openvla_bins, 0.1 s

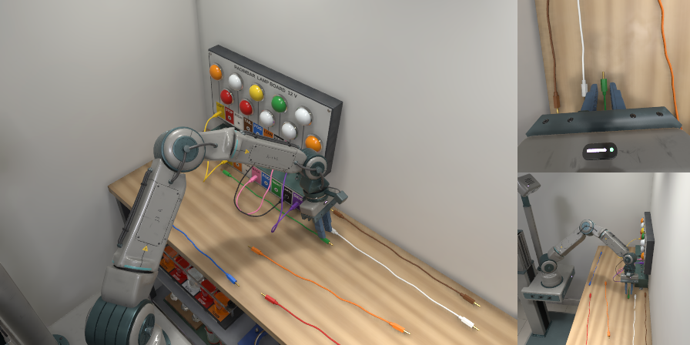R 190 167 1175, 24 85 47, -66 50 -56, 22. Base. Camera 960, 1 -74 -68

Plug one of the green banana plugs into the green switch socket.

128 128 128 128 128 128 52 128 128 128
